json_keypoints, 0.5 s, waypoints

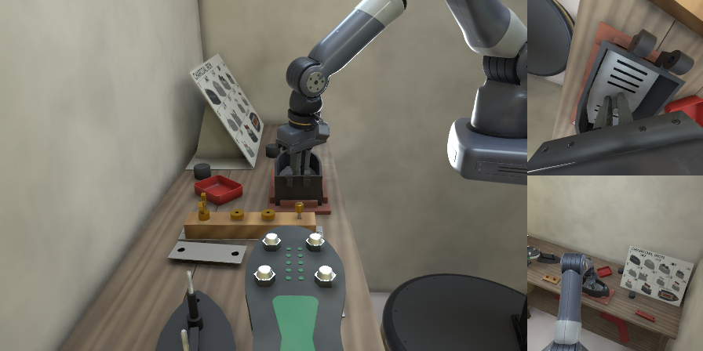R 506 297 55, 10 -7 -99, 53 85 -1, 11. Base. Camera 286 1088 412, 33 -85 -40, -94 -35 -4
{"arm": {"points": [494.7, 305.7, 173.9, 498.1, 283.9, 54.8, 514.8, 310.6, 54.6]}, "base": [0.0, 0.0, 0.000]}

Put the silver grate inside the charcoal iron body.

{"arm": {"points": [494.3, 305.3, 171.8, 501.3, 288.9, 52.7, 511.9, 305.8, 52.7]}}
